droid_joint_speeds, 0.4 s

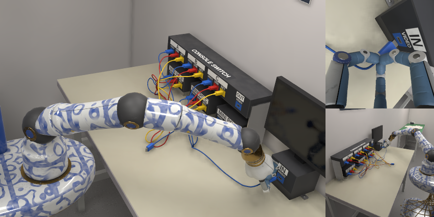R joints 53 59 33 58 -8 42 26, 676 -367 50, 54 4 -84, 39 -89 22, 0, tips 0 -8 133, 6 3 130, -6 6 134. Torso joints 497. Base. Camera -123 -1023 909, 43 73 -53, 88 -47 7

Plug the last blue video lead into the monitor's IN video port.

[-0.02, 0.05, -0.01, -0.07, 0.00, 0.02, -0.01, 1.00, 0.000, 0.000, 0.000, 0.000, 0.000, 0.000, 0.000, 0.000, 0.000, 0.000, 0.000, 0.000, 0.000]
